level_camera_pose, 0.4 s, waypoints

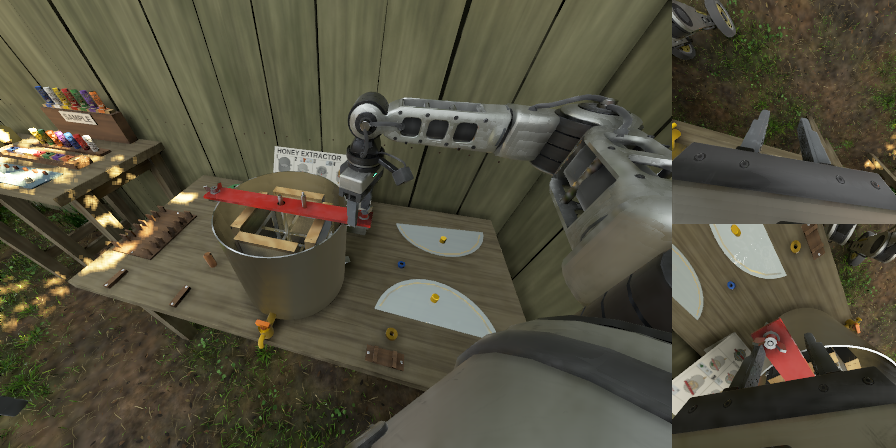R 53 337 388, 0 100 1, -52 0 -86, 56. L -553 471 59, 0 100 -1, -99 0 14, 40. Base. Head -28 44. Camera 671, 0 69 72, 100 0 0
R513584347500600501448500414056 L362618265500600499401500514040 B500500500 E500500

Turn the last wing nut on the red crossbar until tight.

R519584340500600500481500402056
